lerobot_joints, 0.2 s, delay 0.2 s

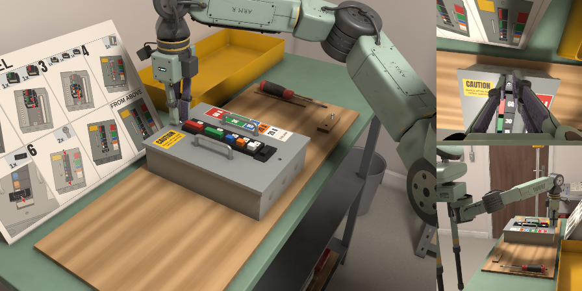R joints 47 111 -81 85 -69 100 39, 764 -12 107, 0 0 -100, 4 -100 0, 13. Torso joints 581. Base. Camera 300 608 548, 42 -71 -56, -86 -50 0
{"j1.pos": 47.2, "j2.pos": 111.3, "j3.pos": -80.9, "j4.pos": 84.9, "j5.pos": -69.0, "j6.pos": 100.1, "j7.pos": 39.0, "grip.pos": 10, "t1.pos": 581.3, "forward.pos": 0.0, "left.pos": 0.0, "turn_left.pos": 0.0}

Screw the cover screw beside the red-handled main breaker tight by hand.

{"j1.pos": 46.3, "j2.pos": 108.2, "j3.pos": -77.8, "j4.pos": 85.3, "j5.pos": -72.1, "j6.pos": 103.0, "j7.pos": 3.1, "grip.pos": 10, "t1.pos": 581.3, "forward.pos": 0.0, "left.pos": 0.0, "turn_left.pos": 0.0}
